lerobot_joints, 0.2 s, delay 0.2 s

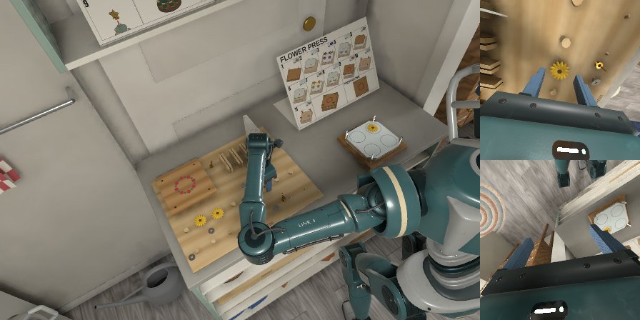R joints 155 51 -110 117 -41 102 -117, 286 -205 321, 0 0 -100, 0 100 0, 110. L joints 117 101 -115 116 -93 93 -53, 311 475 52, 1 -1 -100, -93 -36 -1, 56. Torso joints 341. Base. Camera -301 538 980, 62 0 -79, -15 -98 -12
{"right_j1.pos": 154.9, "right_j2.pos": 51.3, "right_j3.pos": -110.2, "right_j4.pos": 116.7, "right_j5.pos": -41.0, "right_j6.pos": 101.9, "right_j7.pos": -116.6, "right_grip.pos": 100, "left_j1.pos": 117.1, "left_j2.pos": 101.3, "left_j3.pos": -114.6, "left_j4.pos": 115.7, "left_j5.pos": -93.4, "left_j6.pos": 93.5, "left_j7.pos": -53.4, "left_grip.pos": 51, "t1.pos": 341.5, "forward.pos": 0.0, "left.pos": 0.0, "turn_left.pos": 0.0}

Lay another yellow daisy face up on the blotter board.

{"right_j1.pos": 154.9, "right_j2.pos": 51.2, "right_j3.pos": -110.2, "right_j4.pos": 116.6, "right_j5.pos": -41.0, "right_j6.pos": 101.9, "right_j7.pos": -116.6, "right_grip.pos": 100, "left_j1.pos": 115.5, "left_j2.pos": 100.7, "left_j3.pos": -116.0, "left_j4.pos": 115.0, "left_j5.pos": -93.9, "left_j6.pos": 91.0, "left_j7.pos": -53.5, "left_grip.pos": 47, "t1.pos": 341.5, "forward.pos": -0.1, "left.pos": 0.1, "turn_left.pos": 0.0}
